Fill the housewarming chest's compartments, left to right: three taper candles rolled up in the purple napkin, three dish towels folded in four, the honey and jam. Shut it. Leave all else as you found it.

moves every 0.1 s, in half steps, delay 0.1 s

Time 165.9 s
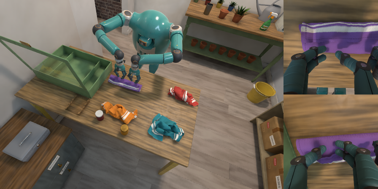C554 R474740468500600500593500464020t500481645i512518646m488518647e428672525 L506740459499600500407500536020t500519645i512482647m488482646e580670463

R498518493 L498520495
R495514490 L495514490
R493508485 L494508483
R493504480 L493502480
R491504477 L491502477
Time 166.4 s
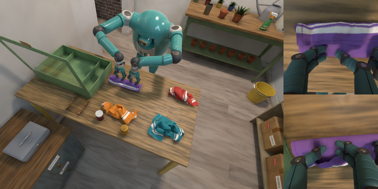C554 R474743466500600500593500464020t500481645i512518646m488517647e429674524 L505744457500600500407500536020t500519645i512482646m488482646e579673463

R490504477m500501500 L491502477
R490504477 L491502477
R490504477 L490502477
R491502477 L490502477
R491502477 L491502477
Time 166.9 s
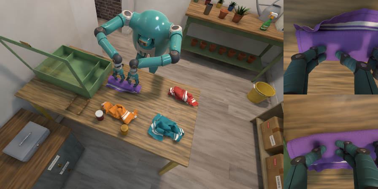C554 R471744460500600500593500464019t500482645i512518646m488518646e432675522 L503744451500600500407500536020t500519645i512482646m488482646e576673464

R491502477 L491502477
R490504477 L491502477
R490504477 L491502477
R490504477 L491502477
R490504477500500500500 L491502477
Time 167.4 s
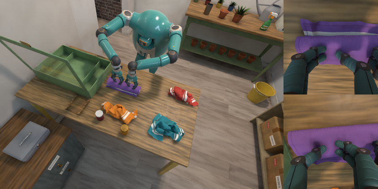C554 R469743454500600500593500464020t500481645i512518646m488518646e436676520 L501744445500600500407500536020t500519645i512482646m488482646e572674465

R491502479i500500501 L491500477
R493496485m500501501 L494494483
R496486488e508486495 L495484490
R500476496 L497474497
R502470501m500499500 L499472502
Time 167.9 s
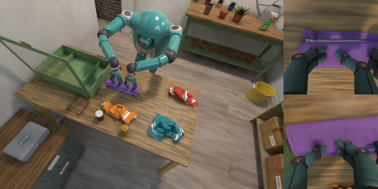C554 R467742450500600501593500464020t500481645i512518647m488519647e439675517 L499743440500600500407500536020t500519645i512482647m488482646e569674465

R501482503i500500499 L501482503
hold
R500500500
hold
hold
R501500503 L502500501 B501499500
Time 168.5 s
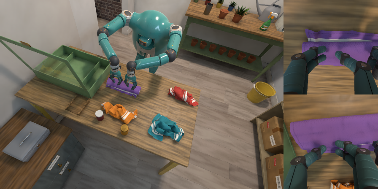C554 R467738450500600500593500464020t500481645i512518646m488518647e439673518 L499739440500600500407500536020t500519645i512482647m488482646e569672465

R503500503 L505500504 B502498500
R505502504 L507500505 B503498500
R509502505 L509502505 B505497501
R512500509 L512502509 B506496501
R514500509 L514502509 B507495501
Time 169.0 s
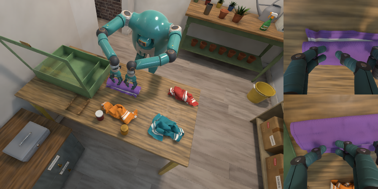C554 R467738450500600500593500464020t500481645i512518646m488518647e437673517 L499738440499600500407500536020t500519645i512482647m488482646e570672464

R513500511 L514500509 B507494500
R515500512 L515500510 B508494500
R517500513 L515500512 B508494500
R517500511 L517500511 B508494501
R517500511 L517500511 B508494501
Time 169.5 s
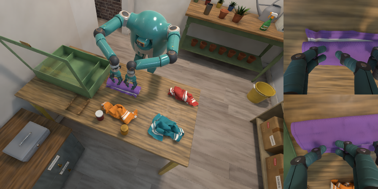C554 R467738450500600500593500464020t500481645i512518646m488518647e432673515 L499739440499600500407500536020t500519645i512482647m488482646e571671460

R515500512 L515500512 B508495501
R514500509 L511500511 B507495501
R512500509 L512500507 B506495500
R510500508 L510500506 B505496500
R507500505 L506500507 B504497500
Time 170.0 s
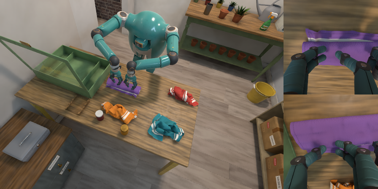C554 R467738450500600500594500465020t500481645i512518646m488518647e428673512 L499739440500600500406500535020t500519645i512482647m488482646e572671457

R506500502 L505500504
hold
R501500503
R501500503500502500500 L502500501 B501500500
L502500501 B501499500
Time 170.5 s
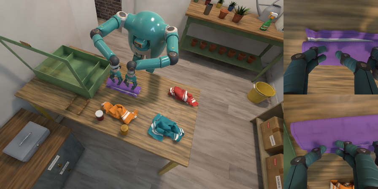C554 R467738450500600500594500465020t500481645i512518646m488518647e427673511 L499739440500600500406500535020t500519645i512482647m488482646e572671456

R502500501 L502502501 B502499500
R503500503 L503500503 B502498501
R505500504 L505500504 B502498501
R505500504 L505500504 B502498500
R505500504 L505500504 B503498500
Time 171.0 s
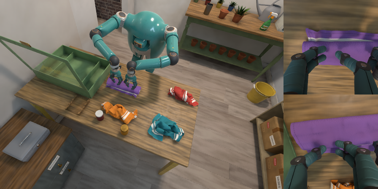C554 R467738450500600500593500464020t500481645i512518646m488518647e426673510 L499739440500600500406500535020t500519645i512482647m488482646e572670456

R507500503 L507500505 B504498500
R507500505 L507500505e504492500 B504497500
R509500505 L507500505 B504497500
R506500507 L507498505 B504497501
R509500505 L509500505 B504497501
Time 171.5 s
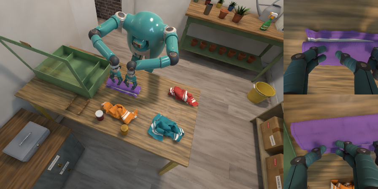C554 R467738450500600500593500464020t500481645i512518646m488518647e424673509 L499739440500600500406500535020t500519645i512482647m488482646e572669454

R509500505 L509502505 B504497500
R509500505 L508500507501502498500 B504497500
R508500507 L508500507 B504497500
R508500507 L509500505500500500500 B504497500
R498500499 L498500499500500500500 B499500500
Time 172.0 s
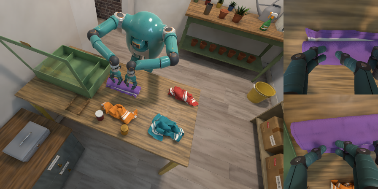C554 R467738450500600500593500464020t500481645i512518646m488518647e422673508 L499739440500600500407500536020t500519645i512482647m488482646e572669453

hold
hold
L502498501
hold
hold
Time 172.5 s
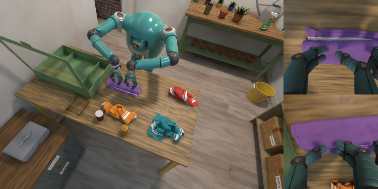C554 R467738450500600500593500464020t500481645i512518646m488518647e422673508 L499738441500600500407500536020t500519645i512482647m488482646e572669453

hold
hold
hold
hold
hold
hold
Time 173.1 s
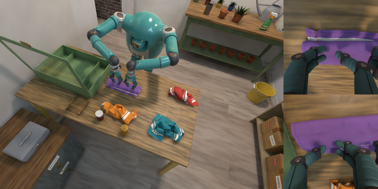C554 R467738450500600500593500464020t500481645i512518646m488518647e422673508 L499739441500600500407500536020t500519645i512482647m488482646e572669453

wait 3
R509500523 L509500523
R515500544 L517500545
R519498552 L520500555
R519500550 L519502552
R514508537 L514508535
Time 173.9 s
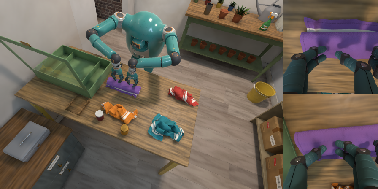C554 R470738457500600500593500464020t500481645i512518646m488518647e419672510 L502739448500600500407500536020t500519645i512482647m488482646e576668453

R507516520 L507516520
R502520505 L503522508
R501522498 L500524500
R497518492 L497518492
R494512487 L495510485
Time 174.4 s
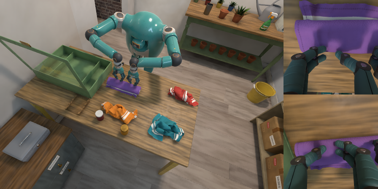C554 R472742462500600500593500464020t500481645i512518646m488518647e417675511 L504743453500600500407500536020t500519645i512482647m488482646e578670453

R493506480 L493504480
R491504477 L491502477
R491502477 L491502477
R491500477 L491502477
R490502475 L492502476
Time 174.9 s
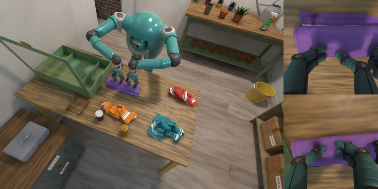C554 R470744458500600500593500464020t500481645i512518646m488518647e419676510 L502744448500600500407500536020t500519645i512482647m488482646e575672453

R490504475m500501500e511496494 L490502475
R490504475 L490502475
R490504477 L490502477
R491502477 L491502477
R491502477i500500501 L491502477
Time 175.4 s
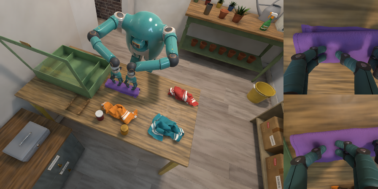C554 R468743451500600500593500464020t500481645i512518646m488518646e422676508 L500744442500600500407500536020t500519645i512482646m488482646e572672453

R490502477 L490502475499500502500
R490502475 L490502475
R490502475 L490502477
R490502477 L491500477
R492496482 L492494482
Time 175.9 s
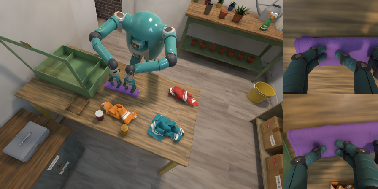C554 R465743445500600500593500464020t500481645i512518647m488518646e425676506 L497744436500600500407500536020t500519645i512482646m488482646e569673453

R496488488 L494486489
R500476496 L497476497
R500470500 L501470503
R501480503 L501478503
hold
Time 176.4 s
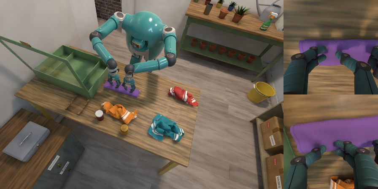C554 R464739442500600500593500464020t500481645i512518647m488518647e426674505 L496740433500600500407500536020t500519645i512482647m488482646e568671453

R500500500
hold
R501500503 L503500503
R509500523 L509500521
R514500542 L515502540
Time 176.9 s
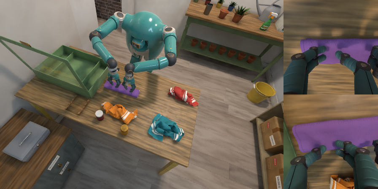C554 R464738443500600500593500464020t500481645i512518647m488518647e426674505 L496739434500600500407500536020t500519645i512482647m488482646e568670453

R517500550e473490515 L517502550
R518502548 L518502548e524490499
R513508533 L513508533
R506514517 L506512517
R502522505 L502520505
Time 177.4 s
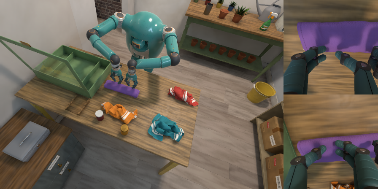C554 R469739454500600500593500464020t500481645i512518647m488518647e420673509 L500739444499600499407500536020t500519645i512482647m488482646e574669453

R499522497 L499522497
R497518492 L497520492
R494510487 L494512487
R492504482 L495504481
R491502477 L493502478
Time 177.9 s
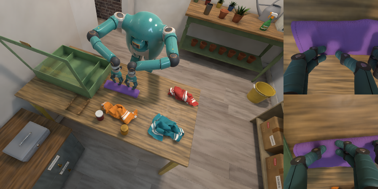C554 R468743453500600500593500464020t500481645i512518647m488518646e421675508 L500744444500600500407500536020t500519645i512482647m488482646e573672453

R491502477 L491502477
R491502477 L491500477
R491502477 L491500477
R491502477 L491502477
R491504477 L491502477
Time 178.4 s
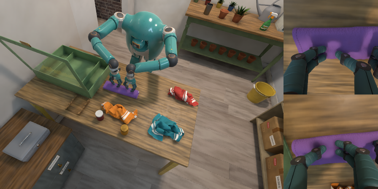C554 R466743447500600500593500464020t500481645i512518647m488518646e424676507 L498744438500600500407500536020t500519645i512482647m488482646e570672453

R490504477 L490500477
R490504477i500501500 L490502477
R491504477 L491502477
R491502477m500499501 L491502477
R492502476 L491502477
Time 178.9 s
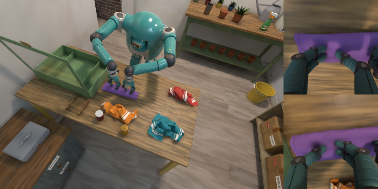C554 R464743441500600500593500464020t500481645i512518647m488518646e427677505 L496744432500600500407500536020t500519645i512482646m488482646e566673453

R492502476m500499500 L491502477
R490502477 L491502477
R490504477m500501500 L491502477
R491502477m500501500 L491500477
R493496485 L494494483
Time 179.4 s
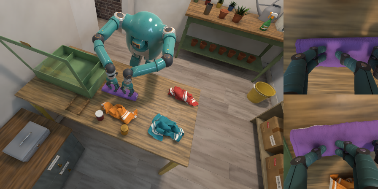C554 R461743435500600500593500464020t500481645i512518646m488518647e432678502 L493744426500600500407500536020t500519645i512482647m488482646e562674454

R495488490 L495484490
R499476497 L497474497
R502470501e497478501 L499472502
R501480503 L501480503
hold
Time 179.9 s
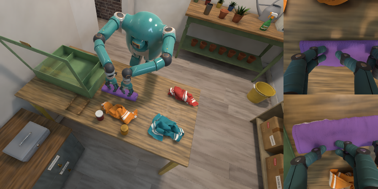C554 R461739433500600500593500464020t500481645i512518647m488518647e434675501 L492739423500600500407500536020t500519645i512482647m488482646e560672454

R500502500
hold
R502498501500498500500t500496500i500504500m500504500 L504498500500498500500t500504500i500496500m500495500
R506492502500488500500t500487500i500512500m500512500 L519486496500492500500t500510500i500490500m500490500
R507486503500478500500t500480500i500520500m500520500 L534474494500484500500
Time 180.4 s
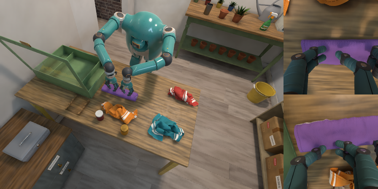C554 R461738433500600500594500465022t500480645i512519647m488519647e434674501 L493738424500600500406500535022t500520645i512481647m488481647e561672454

R509482505500474500500t500475500i500525500m500525500 L541466492500478500500
R509484505500474500500t500473500i500527500m500527500 L543466493500478500500
R507484505498474499500t500477500i500525500m500525500 L541466492500478500500
R509484505500472500500t500484499m500516499 L542466490502478501500
R509486504500472500500i500508499 L543468493502478501500
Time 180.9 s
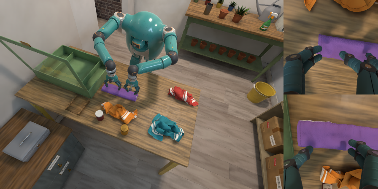C554 R463734434500600500599500487090t500446646i512553647m488553648e433672502 L503730422500600499402500518040t500529645i512472647m488472647e571667453

R512488502500472500500 L545470494501478498500
R510492502500472500500t500499500 L543472493501478498500
R510494502500470500500m500501500 L541474494500476500500
R510498502500468500500e505494498 L540478496500472500500
R511500500500468500500e507494498 L539478498500472500500
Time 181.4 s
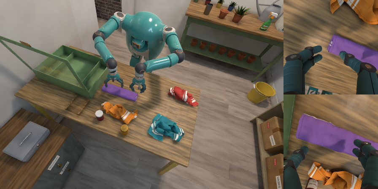C554 R465731435500600500599500513106t500438645i512561647m488561647e434671501 L514722420500600500400500497040t500529645i512472647m488472647e581662454

R511502498500468500500e510498497 L539480498500472500500
R511504498500468500500 L539480498500470500500
R511506498500468500500 L540482496502470501500
R511506498498468499500 L540480496500472500500
R511506498498466499500 L539480498501472498500
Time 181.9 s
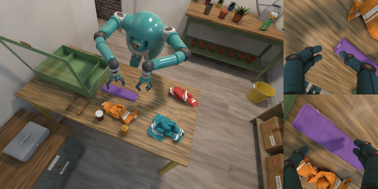C554 R468732434500600500591500542106t500438645i512561646m488561647e436671501 L525717419499600500405499470040t500529645i512472647m488472647e591659456

R513504499500466500500 L539480498501472498500
R512504496500468500500 L539482498500472500500
R512506496500468500500 L539482498500470500500e531480514
R511506498500468500500 L539480498500470500500e527482513
R511504498500468500500 L540480496500472500500
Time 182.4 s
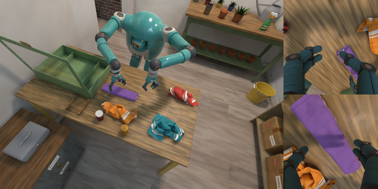C554 R472733433500600500573500568106t500438645i512561646m488561647e439672500 L536711418500600500416500445040t500529645i512472647m488472647e599655459

R511504498500466500500 L541482499502472501500
R511504498500466500500 L541482499502472501500
R511506498500468500500 L539482498500472500500
R513506499498468499500 L539480498500472500500
R513506499498468499500e508496497 L542480497500470500500
